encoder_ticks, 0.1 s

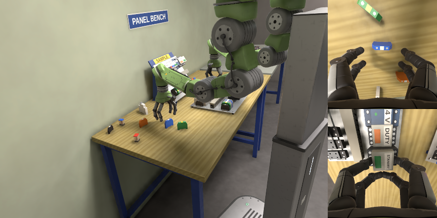R joints 16 14 51 42 128 137 96, 573 -344 120, 0 0 -100, 96 27 0, 37, tips 18 -25 146, 18 28 146, -18 4 139, -18 -5 139. L joints 0 -16 73 46 46 -128 -44, 502 197 70, 0 0 -100, -1 100 0, 84, tips 18 50 147, 18 -50 147, -18 -49 147, -18 50 147. Torso joints 810. Base. Camera -343 868 614, 71 -56 -42, -65 -75 -10
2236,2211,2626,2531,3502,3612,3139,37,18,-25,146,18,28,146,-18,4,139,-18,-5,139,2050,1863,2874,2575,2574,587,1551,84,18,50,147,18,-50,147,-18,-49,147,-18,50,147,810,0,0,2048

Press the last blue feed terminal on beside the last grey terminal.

2235,2213,2578,2553,3537,3563,3174,23,19,19,120,16,-32,101,-18,-30,112,-18,29,112,2051,1860,2876,2577,2575,586,1550,84,18,50,147,18,-50,146,-18,-50,147,-18,50,147,810,0,0,2048
